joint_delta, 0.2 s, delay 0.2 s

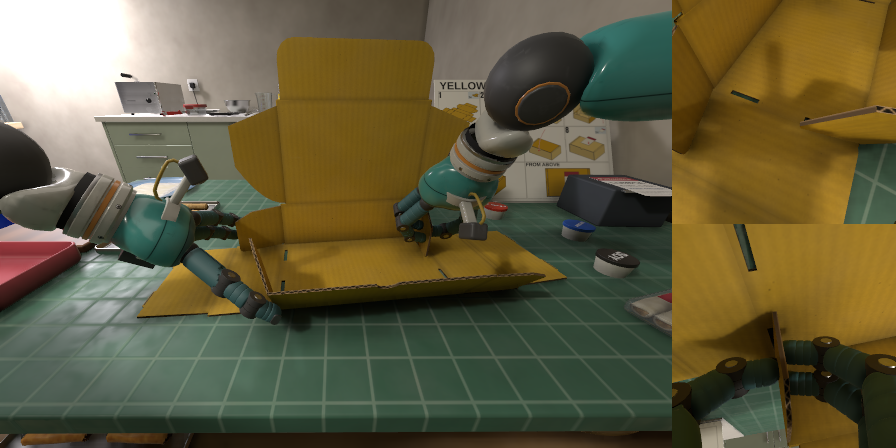R joints 77 58 -68 111 47 -67 -13, 551 -134 27, 48 13 -87, -4 99 13, 0, tips 0 -11 127, 12 4 130, -12 5 129. L joints 54 69 -56 120 61 -28 91, 471 103 28, 39 -67 -63, -88 -47 -4, 126, tips 0 97 130, 12 -97 132, -12 -97 132. Torso joints 431. Base. Head 0 26. Camera 194 0 218, 90 0 -43, 0 -100 0

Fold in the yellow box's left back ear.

R493497496492499509500500t500518489i500485490m500485492 L521477507479538481473500t500496503i500504503m500500500 T499 B500500500 E501500
